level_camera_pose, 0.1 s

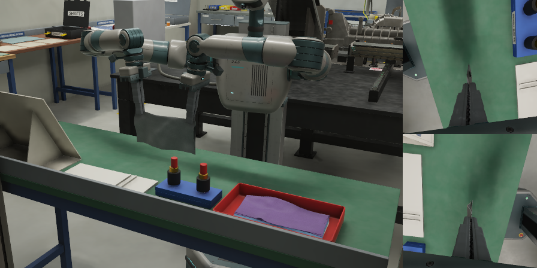R -215 472 1551, 10 99 -7, 46 2 89, 3. L -31 472 1456, -12 99 4, -46 -2 -89, 2. Base. Camera 645, 1 34 94, 100 -1 0
R446618638510599493546502589003 L492618614488599504454498411002 B500500500

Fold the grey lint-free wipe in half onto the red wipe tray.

R452618634510599492546502589003 L498618610489599504454498411003
